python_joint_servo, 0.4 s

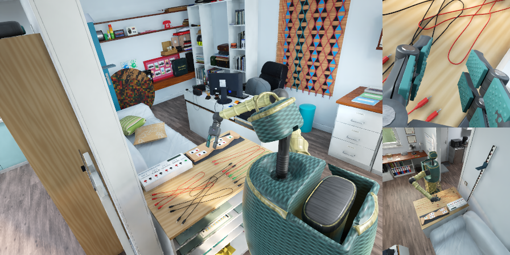R joints 125 47 34 89 -13 -70 73, 745 -285 1027, -25 69 -68, 94 34 0, 44. Torso joints 648. Base. Camera -257 654 1954, 69 -54 -48, -66 -74 -13
arm.servo_j([2.184, 0.829, 0.590, 1.557, -0.229, -1.214, 1.274])
arm.gripper.move(0.044)
torso.move(0.648)
base.move(0.000, 0.000, 0.000)

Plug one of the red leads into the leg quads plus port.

arm.servo_j([2.056, 0.947, 0.633, 1.534, -0.094, -1.082, 1.257])
